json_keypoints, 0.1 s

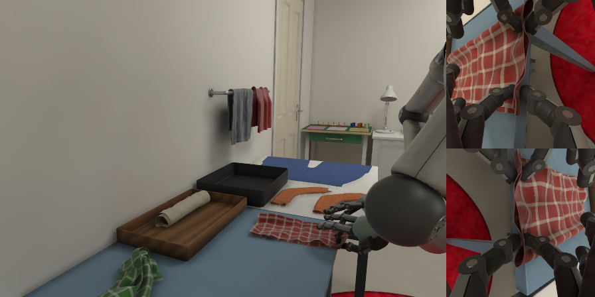R 339 -115 11, 63 46 -63, 71 0 71, 0, tips 0 -8 146, 23 77 145, 0 9 148, -23 78 145. L 339 -23 10, 63 -45 -64, -71 0 -70, 0, tips 0 7 146, 23 -78 145, 0 -11 148, -23 -77 145. Camera 283 869 448, 43 -88 -19, -90 -44 0
{"right": {"points": [263.0, -170.0, 85.8, 331.5, -115.0, 3.5, 345.6, -115.0, 17.7], "thumb": [0.0, -8.3, 145.9], "index": [23.0, 77.3, 145.3], "middle": [0.0, 8.9, 148.5], "ring": [-23.0, 77.6, 145.0]}, "left": {"points": [263.4, 30.2, 86.6, 331.8, -23.4, 3.3, 346.0, -23.5, 17.4], "thumb": [0.0, 6.7, 145.8], "index": [23.0, -78.1, 145.0], "middle": [0.0, -10.6, 147.6], "ring": [-23.0, -77.5, 145.0]}}

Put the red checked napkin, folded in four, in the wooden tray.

{"right": {"points": [265.8, -170.0, 103.5, 334.3, -115.0, 21.2, 348.4, -115.0, 35.3], "thumb": [0.0, 4.7, 140.0], "index": [23.0, 77.2, 145.4], "middle": [0.0, -13.6, 137.7], "ring": [-23.0, 78.1, 145.2]}, "left": {"points": [266.4, 29.2, 104.3, 334.8, -24.4, 21.0, 349.0, -24.5, 35.1], "thumb": [0.0, -6.1, 139.9], "index": [23.0, -77.7, 145.2], "middle": [0.0, 9.3, 138.7], "ring": [-23.0, -77.6, 144.9]}}
